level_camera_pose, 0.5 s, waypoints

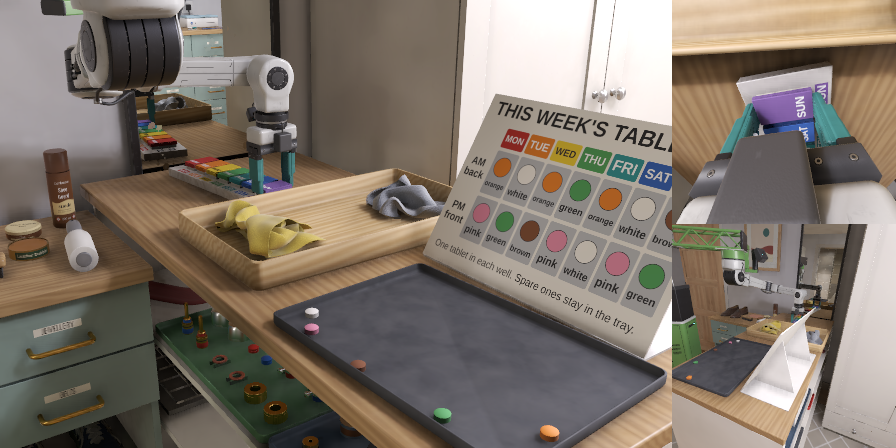R -133 421 1405, -1 100 1, -74 0 -68, 69. Base. Camera 464, 0 34 94, 100 0 0
R467605601499600501426500432069 B500500500

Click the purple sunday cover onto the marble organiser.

R467606601498600502426500432084 B501500500
